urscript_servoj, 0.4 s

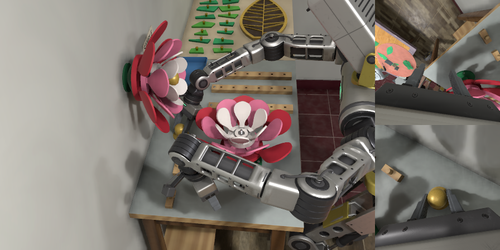R joints 87 7 -102 48 104 -48 -16, 644 12 32, 32 42 -85, 79 -61 0, 43. L joints 131 62 -124 79 -62 106 52, 415 407 212, -19 -14 -97, 61 -79 0, 60. Torso joints 308. Base. Camera 209 1012 1086, 27 -67 -69, -95 -28 -10
servoj([1.5187, 0.1284, -1.7744, 0.8320, 1.8221, -0.8413, -0.2834]) # right
rq_move(155) # right
servoj([2.2934, 1.0865, -2.1673, 1.3783, -1.0851, 1.8484, 0.9087]) # left
rq_move(116) # left
set_torso([0.308])
set_base([0.000, 0.000, 0.0000])

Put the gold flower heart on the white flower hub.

servoj([1.5447, 0.1408, -1.7650, 0.8549, 1.8198, -0.8639, -0.2675]) # right
rq_move(173) # right
servoj([2.2939, 1.0873, -2.1673, 1.3792, -1.0851, 1.8486, 0.9092]) # left
set_base([0.000, 0.000, -0.0002])
